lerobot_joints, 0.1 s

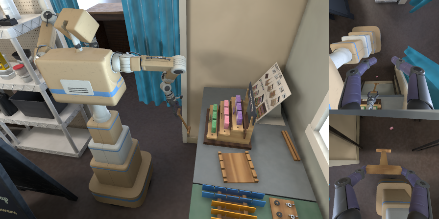R joints 72 80 -124 116 -54 -41 -56, 167 -539 835, 0 -34 -94, -100 1 0, 74, tips 0 -46 146, 0 44 147. L joints 133 9 -105 106 -70 38 8, 326 97 1167, 0 0 -100, 100 0 0, 34, tips 0 26 146, 0 -25 147. Torso joints 592. Base. Camera -962 -739 1813, 75 20 -64, 20 -98 -8
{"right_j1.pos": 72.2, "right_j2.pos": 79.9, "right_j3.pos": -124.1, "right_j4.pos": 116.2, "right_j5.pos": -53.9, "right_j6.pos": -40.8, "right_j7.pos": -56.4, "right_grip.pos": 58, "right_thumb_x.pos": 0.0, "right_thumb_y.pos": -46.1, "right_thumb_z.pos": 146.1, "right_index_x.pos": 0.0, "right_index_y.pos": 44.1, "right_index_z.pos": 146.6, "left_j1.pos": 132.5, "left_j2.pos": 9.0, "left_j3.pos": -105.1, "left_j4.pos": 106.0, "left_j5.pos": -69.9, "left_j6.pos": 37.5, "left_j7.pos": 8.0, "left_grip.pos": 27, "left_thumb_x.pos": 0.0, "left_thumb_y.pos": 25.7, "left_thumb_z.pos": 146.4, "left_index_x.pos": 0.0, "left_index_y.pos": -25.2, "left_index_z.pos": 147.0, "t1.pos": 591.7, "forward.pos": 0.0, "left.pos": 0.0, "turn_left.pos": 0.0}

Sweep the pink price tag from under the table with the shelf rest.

{"right_j1.pos": 72.2, "right_j2.pos": 79.9, "right_j3.pos": -124.0, "right_j4.pos": 116.2, "right_j5.pos": -54.0, "right_j6.pos": -40.8, "right_j7.pos": -56.3, "right_grip.pos": 47, "right_thumb_x.pos": 0.0, "right_thumb_y.pos": -23.3, "right_thumb_z.pos": 143.4, "right_index_x.pos": 0.0, "right_index_y.pos": 12.1, "right_index_z.pos": 140.6, "left_j1.pos": 132.5, "left_j2.pos": 9.0, "left_j3.pos": -105.1, "left_j4.pos": 106.0, "left_j5.pos": -69.9, "left_j6.pos": 37.5, "left_j7.pos": 8.0, "left_grip.pos": 27, "left_thumb_x.pos": 0.0, "left_thumb_y.pos": 25.7, "left_thumb_z.pos": 146.4, "left_index_x.pos": 0.0, "left_index_y.pos": -25.2, "left_index_z.pos": 147.0, "t1.pos": 591.7, "forward.pos": 0.0, "left.pos": 0.1, "turn_left.pos": 0.0}
